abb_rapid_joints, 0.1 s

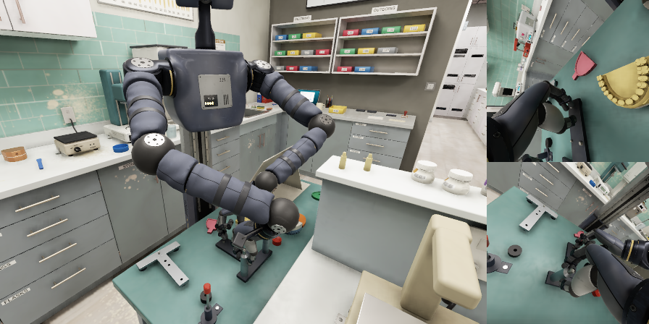R joints 64 13 -90 56 96 -100 -142, 476 -110 78, 0 1 -100, -100 -10 0, 21, tips 15 29 124, 24 64 125, 7 65 125, -10 40 66, -21 40 59. L joints 60 19 -109 93 90 -29 -85, 341 -82 38, 28 -31 -91, 75 66 0, 16, tips 15 -31 124, 24 -62 126, 7 -62 126, -10 -40 66, -21 -39 59. Torso joints 904. Base. Camera 867 -377 566, -77 51 -39, 55 84 1
T_ROB_R: MoveAbsJ [63.9,13.4,-90.5,55.8,95.6,-99.7,-142.1], vmax, fine, tool0;
T_ROB_R: g_MoveTo 20.9;
T_ROB_R: Set_thumb [14.7,28.5,124.3];
T_ROB_R: Set_index [24.3,63.7,125.3];
T_ROB_R: Set_middle [6.6,65.2,125.3];
T_ROB_R: Set_ring [-9.6,40.1,66.1];
T_ROB_R: Set_little [-21.5,39.6,59.3];
T_ROB_L: MoveAbsJ [59.9,18.8,-109.4,93.3,90.2,-28.8,-84.7], vmax, fine, tool0;
T_ROB_L: g_MoveTo 16.0;
T_ROB_L: Set_thumb [15.1,-31.2,124.4];
T_ROB_L: Set_index [23.9,-62.3,125.9];
T_ROB_L: Set_middle [6.8,-62.0,125.6];
T_ROB_L: Set_ring [-9.8,-39.9,66.0];
T_ROB_L: Set_little [-21.0,-38.9,59.3];
Set_torso [904.4];
Set_base [0.0,0.0,0.0];

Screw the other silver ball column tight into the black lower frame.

T_ROB_R: MoveAbsJ [64.6,11.3,-92.7,55.4,92.2,-101.7,-148.8], vmax, fine, tool0;
T_ROB_R: g_MoveTo 15.5;
T_ROB_R: Set_thumb [14.7,31.1,124.2];
T_ROB_R: Set_index [23.3,62.7,125.3];
T_ROB_R: Set_middle [6.6,60.4,125.3];
T_ROB_R: Set_ring [-9.6,40.1,65.8];
T_ROB_R: Set_little [-21.5,39.7,59.1];
T_ROB_L: MoveAbsJ [58.6,18.4,-109.1,91.5,91.1,-28.6,-86.7], vmax, fine, tool0;
T_ROB_L: g_MoveTo 16.4;
T_ROB_L: Set_thumb [14.6,-31.7,124.5];
T_ROB_L: Set_index [23.7,-62.8,125.7];
T_ROB_L: Set_middle [6.8,-61.9,125.6];
T_ROB_L: Set_ring [-10.1,-40.0,66.5];
T_ROB_L: Set_little [-20.7,-39.0,59.3];
